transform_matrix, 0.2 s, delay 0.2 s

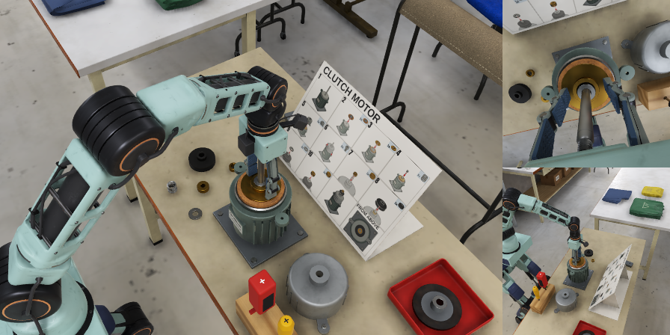R 536 56 198, 0 0 -100, 0 -100 0, 66. Base. Camera 140 -520 1130, 33 52 -79, 84 -54 0
matrix: 1.000 -0.001 0.000 0.536 -0.001 -1.000 0.004 0.056 0.000 -0.004 -1.000 0.198; gripper: 0.066
base: 0.000 0.000 0.000

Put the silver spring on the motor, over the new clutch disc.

matrix: 1.000 0.000 0.000 0.536 0.000 -1.000 0.005 0.056 0.000 -0.005 -1.000 0.208
